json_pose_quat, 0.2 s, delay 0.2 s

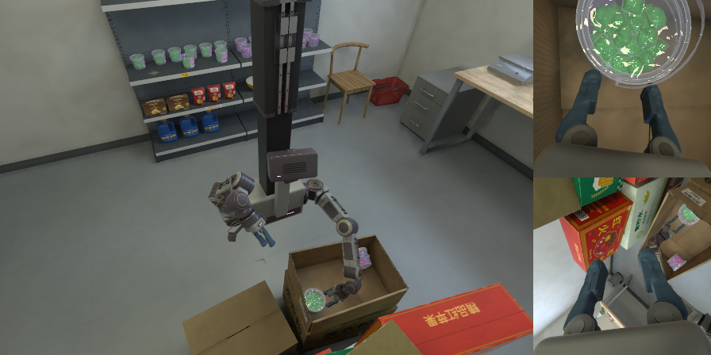R 387 -189 1096, 62 36 -70, -61 -34 -71, 34. L 472 110 492, -18 -53 -83, -94 33 0, 44. Base. Camera 858 -383 1944, -64 26 -72, 38 93 0
{"right": {"position": [0.387, -0.189, 1.096], "rotation": [0.335, -0.797, 0.465, -0.191], "gripper": 0.034}, "left": {"position": [0.472, 0.110, 0.492], "rotation": [0.237, 0.554, -0.780, 0.170], "gripper": 0.044}, "base": [0.000, 0.000, 0.000]}

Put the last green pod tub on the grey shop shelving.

{"left": {"position": [0.470, 0.106, 0.507], "rotation": [0.239, 0.553, -0.780, 0.169]}}
